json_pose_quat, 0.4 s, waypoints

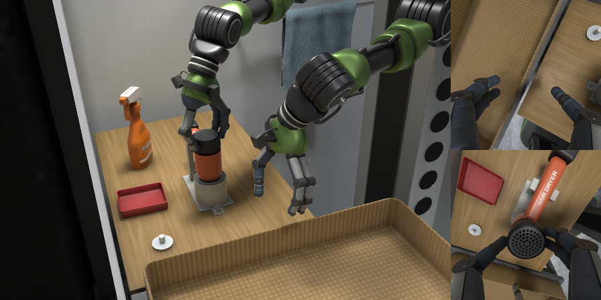R 521 108 163, -5 -3 -100, -89 -46 5, 55, tips 0 -37 145, 12 36 147, -12 35 147. L 463 329 133, 25 23 -94, 29 -95 -15, 83, tips 0 51 146, 12 -50 146, -12 -50 146. Base. Camera 805 982 677, -30 -81 -51, -93 38 -5
{"right": {"position": [0.521, 0.108, 0.163], "rotation": [0.023, 0.853, -0.521, -0.013], "gripper": 0.055, "thumb": [0.000, -0.037, 0.145], "index": [0.012, 0.036, 0.147], "middle": [-0.012, 0.035, 0.147]}, "left": {"position": [0.463, 0.329, 0.133], "rotation": [0.099, -0.976, -0.133, -0.144], "gripper": 0.083, "thumb": [0.000, 0.051, 0.146], "index": [0.012, -0.050, 0.146], "middle": [-0.012, -0.050, 0.146]}, "base": [0.000, 0.000, 0.000]}

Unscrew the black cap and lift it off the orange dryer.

{"right": {"rotation": [0.016, 0.625, -0.780, -0.018], "gripper": 0.072, "thumb": [0.000, -0.045, 0.145], "index": [0.012, 0.044, 0.147], "middle": [-0.012, 0.044, 0.147]}, "left": {"position": [0.463, 0.328, 0.133], "index": [0.012, -0.050, 0.147], "middle": [-0.012, -0.050, 0.147]}, "base": [-0.001, 0.000, 0.000]}
